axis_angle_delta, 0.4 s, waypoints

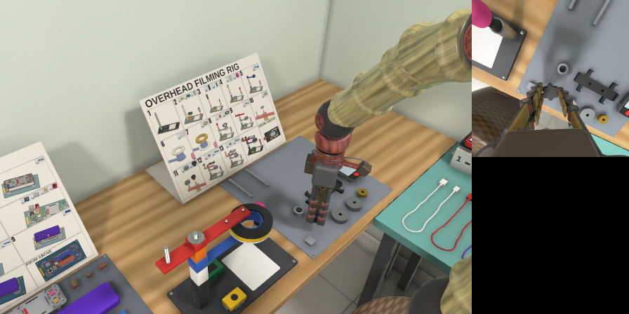R 394 -162 61, 1 0 -100, 51 -86 0, 33. Base. Camera 32 440 795, 57 -52 -64, -67 -74 0

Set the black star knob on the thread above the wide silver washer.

position: 0.5 7.0 9.6; rotation: -0.01 0.00 1.00 28.3; gripper: 2.5
base: 0.0 0.0 0.0
